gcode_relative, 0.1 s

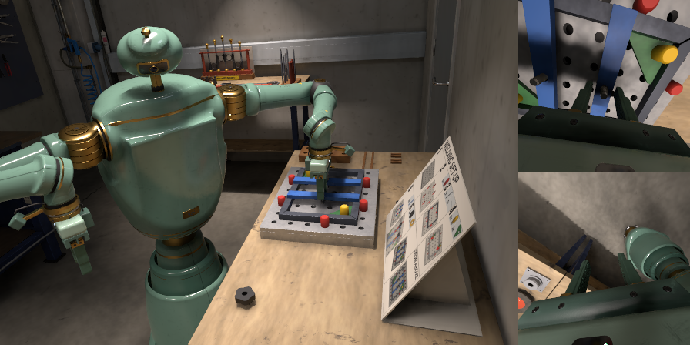R 366 -359 172, 1 0 -100, -100 1 -1, 50. L 405 330 80, -1 0 -100, 58 -81 -1, 40. Base. Camera 1194 -438 674, -75 51 -42, 60 79 -10

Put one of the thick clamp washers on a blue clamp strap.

T2 G91 G1 X-8.1 Y11.1 Z13.6
